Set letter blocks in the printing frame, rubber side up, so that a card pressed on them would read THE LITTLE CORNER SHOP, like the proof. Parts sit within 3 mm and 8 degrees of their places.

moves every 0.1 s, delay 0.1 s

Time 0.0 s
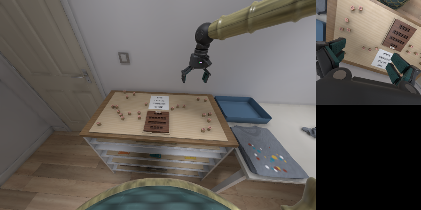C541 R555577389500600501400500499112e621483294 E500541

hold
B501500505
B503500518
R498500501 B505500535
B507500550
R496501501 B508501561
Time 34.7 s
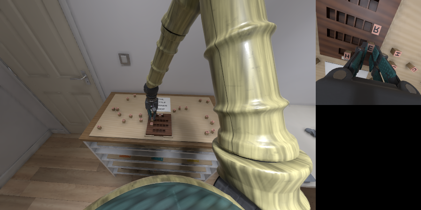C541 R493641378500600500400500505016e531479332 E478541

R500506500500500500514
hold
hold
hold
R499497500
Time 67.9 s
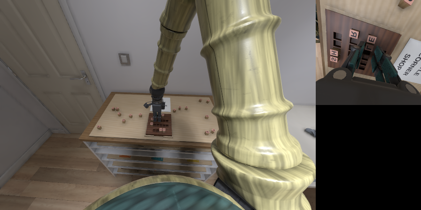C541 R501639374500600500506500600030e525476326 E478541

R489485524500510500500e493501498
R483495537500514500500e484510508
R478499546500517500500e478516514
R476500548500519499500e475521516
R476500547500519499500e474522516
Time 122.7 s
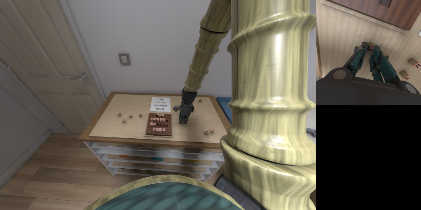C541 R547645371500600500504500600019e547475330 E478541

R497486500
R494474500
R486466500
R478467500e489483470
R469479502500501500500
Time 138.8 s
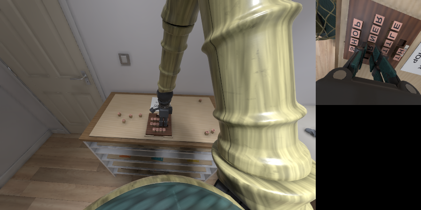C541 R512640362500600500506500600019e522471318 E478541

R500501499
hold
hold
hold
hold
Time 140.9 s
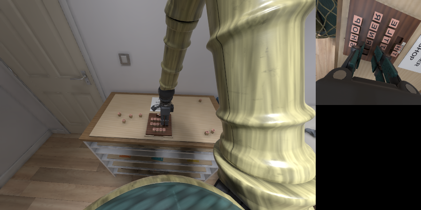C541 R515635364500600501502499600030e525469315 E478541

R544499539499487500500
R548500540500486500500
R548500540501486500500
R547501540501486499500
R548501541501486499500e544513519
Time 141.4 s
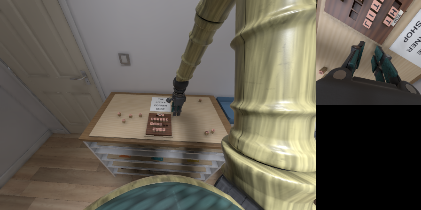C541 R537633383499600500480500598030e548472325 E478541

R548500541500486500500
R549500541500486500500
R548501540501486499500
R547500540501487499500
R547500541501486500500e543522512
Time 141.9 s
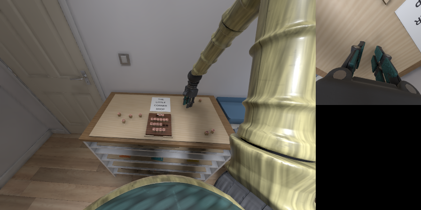C541 R563634405499600499455500590030e572480334 E478541

R548500541501486500500e543524512
R549501541501486500500e540526511
R547500540501486499500e536527512
R541503535501488499500e531527511
R534506530501490500500
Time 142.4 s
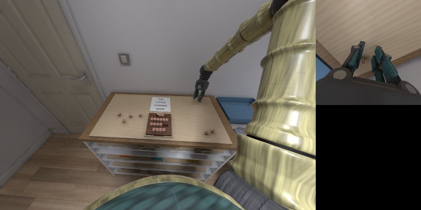C541 R589634427499600499434500575030e594494341 E478541

R524513521501493500500
R514517513501495499500
R505512505
hold
hold
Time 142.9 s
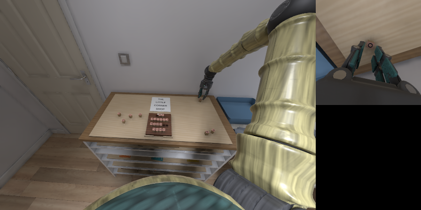C541 R601640437500600500425500567030e602504346 E478541

hold
hold
hold
R499499500
R498499500
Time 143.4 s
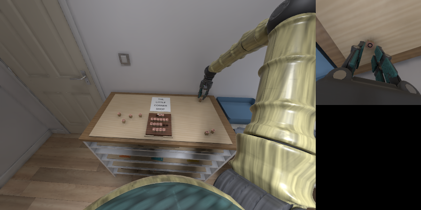C541 R600640437500600500426500567030e602504346 E478541

hold
hold
hold
hold
R499506498
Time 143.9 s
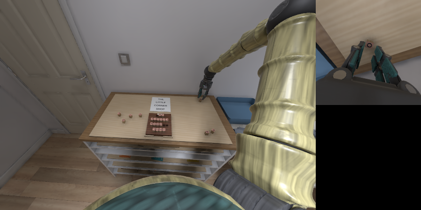C541 R600640438500600500426500567030e602504346 E478541

R499511497500501500500
R500511498
R500505500500500500470
hold
R499500499
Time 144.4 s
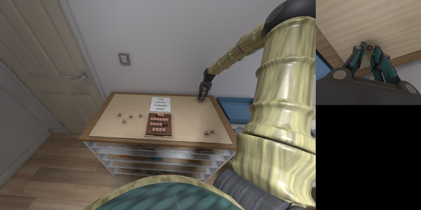C541 R600644437500600500426500567019e601506348 E478541

hold
R499497499
R498486498
R495473496500502500500
R486465488500504500500e494476483
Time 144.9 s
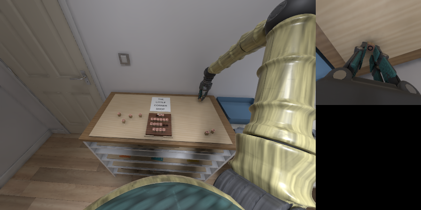C541 R599641436500600500426500567019e601505347 E478541

R477467479500507500500e488471480
R465479469500510500500e477468482
R458493463499512500500e468471487
R454499460499513500500e464473489
R454500459499514500500e463475488
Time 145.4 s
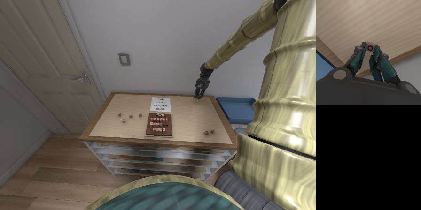C541 R584630422500600501439500579019e592489338 E478541

R454499458499514500500e462477487
R454499458499514500500e461479486
R453499459500514500500
R453499459500514501500
R454499459499514501500
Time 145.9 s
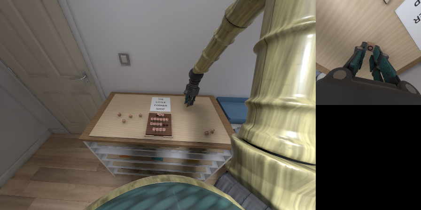C541 R559630400501600501461499592019e570477330 E478541

R455499460499514500500
R454500460499514500500e461487483
R453499459499514501500e463488481
R454499459500513501500e462489479
R455500459500513500500e462491479
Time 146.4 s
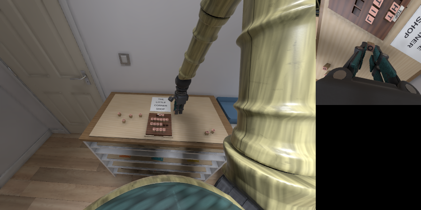C541 R535630378500600500486500599019e547469321 E478541

R460502464499512500500e467494482
R466504471499510501500e473497487
R476509480499507501500
R485512488500504501500
R492509495500502501500
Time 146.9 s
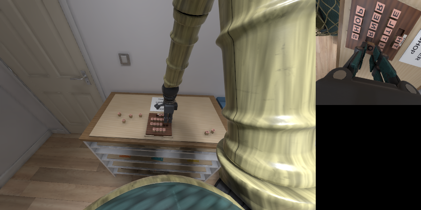C541 R518633362501600500504500600019e528466312 E478541

hold
hold
hold
hold
R500509500
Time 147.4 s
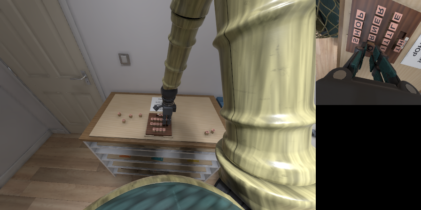C541 R517634362500600500505500600019e527467314 E478541

R501517499
R500516500
R500511500
hold
hold
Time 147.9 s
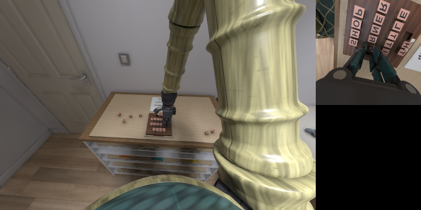C541 R517641361500600500505500600019e526471319 E478541

hold
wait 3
R500500499
hold
hold
R500503500
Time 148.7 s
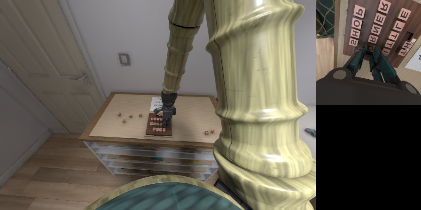C541 R517641361500600500505500600019e526471319 E478541

R500505500500500500511
R500504500
hold
R500500499
R500498499
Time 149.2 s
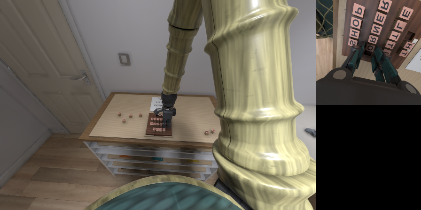C541 R517642361500600500505500600030e526472321 E478541

R499487500500498500500
R497475501500495500500
R492476502500486500500
R486486503500475500500
R480495507500464500500e513500505
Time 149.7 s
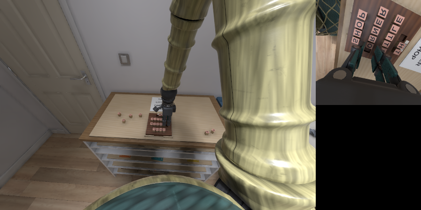C541 R516635362500600500495500600030e527468315 E478541

R475499509500455500500e516504512
R473500508500451501500e516506515
R472500507500449501500e515508517
R473499508500450501500e517509519
R473500509500450500500e518511521
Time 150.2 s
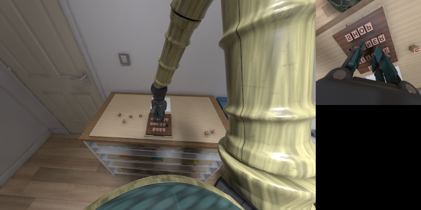C541 R503633365500600500423500564030e534470320 E478541

R473500508500450500500e519513522
R473500508500451501500e519515523
R472500508500451501500e520517525
R472500508500450501500e520519527
R473500508500450501500
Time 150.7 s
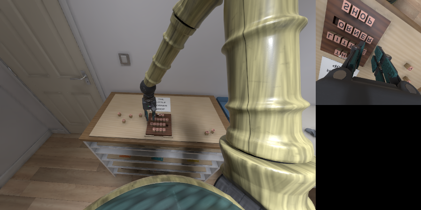C541 R488633370500600500403500477030e544477332 E478541

R473500508500450501500
R472500508500450501500
R472500508500450501500e515529529
R473501508500450501500e513530528
R473501508500450501500e509531526
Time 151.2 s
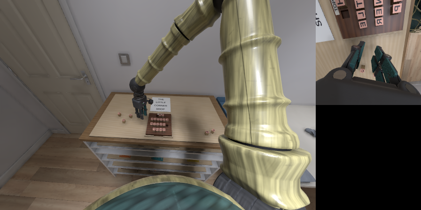C541 R473633374500600500461500408030e552490346 E478541

R473500508500450501500e505530524
R472499508500450501500e502530523
R472500508500449501500e500530522
R473501507500451501500e496529519
R476503506500456501500e494525516
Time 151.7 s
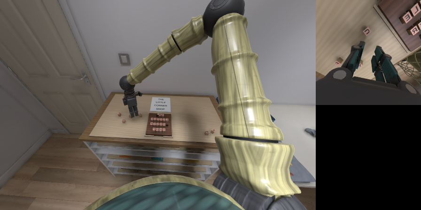C541 R458633378500600500551500414030e554506359 E478541

R480507505500463501500e493523514
R486514504500473500500e492520512
R492518503501484500500e492516509
R496512501501492501500e496509505
hold
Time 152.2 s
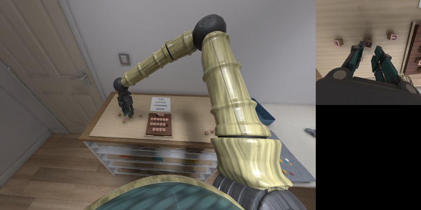C541 R449639381501600500591499458030e550518366 E478541

hold
hold
R499508500500502500500
R498514500500503500500
R499512500
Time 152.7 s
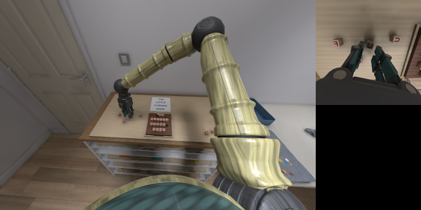C541 R449641381500600500591500459030e549519367 E478541

R500506500500501500470
hold
hold
hold
R500498500
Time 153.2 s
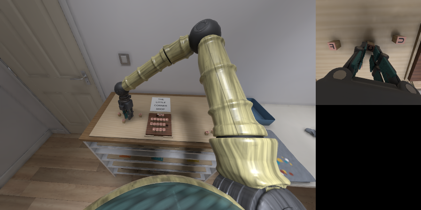C541 R448644381500600500591500458019e548520368 E478541

R501487500500502500500
R503474499500506500500
R508466497500514500500e514479488
R514467495500524499500e516476486
R521479493500536499500
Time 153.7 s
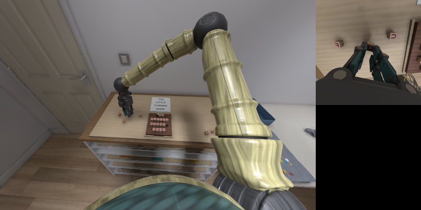C541 R450635381499600500586501448019e551514365 E478541

R526493492499545499500
R529500491499549500500e507473480
R529500492500550499500e505473479
R530499492500550499500e502471477
R529499491500550499500e498471476
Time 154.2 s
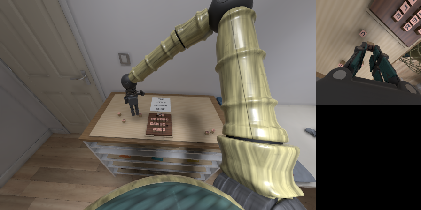C541 R464630377499600500522500402019e557499354 E478541

R529499491500551499500e496471474
R529500491500550499500
R529500491500550499500
R529499491500550499500
R529499491499550499500e487476473
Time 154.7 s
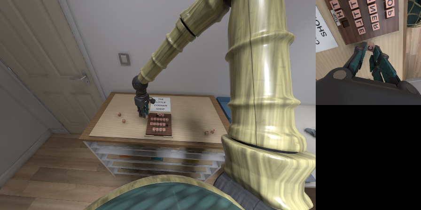C541 R480630373499600500435500424019e554483340 E478541

R529499491499550499500e487479475
R530500492500550499500e484480474
R529500492500549499500
R529499491500549499500
R529499491500550499500
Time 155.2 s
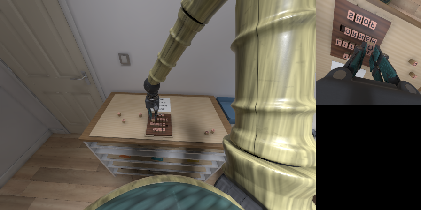C541 R496630368499600500400499507019e546472326 E478541

R529500492500550499500
R529500492500550499500e485491482
R529500492499549499500e488493484
R529500491499549499500e486494485
R525502492500544499500
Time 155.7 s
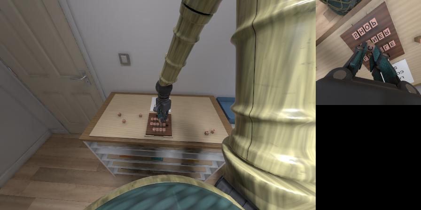C541 R512630364500600500447500585019e538466315 E478541

R521505494500537499500
R515509496500525499500
R510512497500515500500
R504509498500508500500
hold
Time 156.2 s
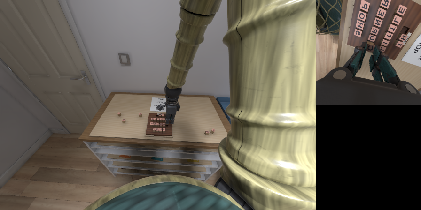C541 R522634361500600500503500600019e533466314 E478541

hold
R500499500
hold
hold
R500509500
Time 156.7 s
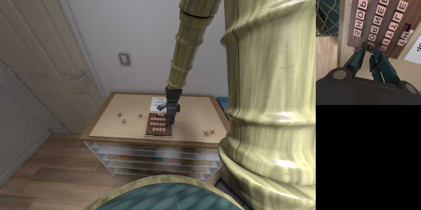C541 R523634361500600500506500600019e532467314 E478541

R501516500
R501516500
R500510500
R500505499
hold
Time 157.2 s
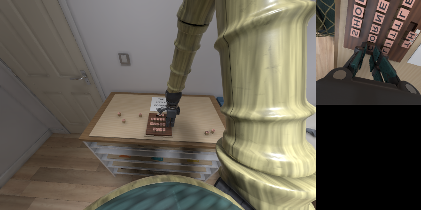C541 R523640361500600499505501600019e531470320 E478541

hold
hold
R500502499
R500505499500500500511
hold
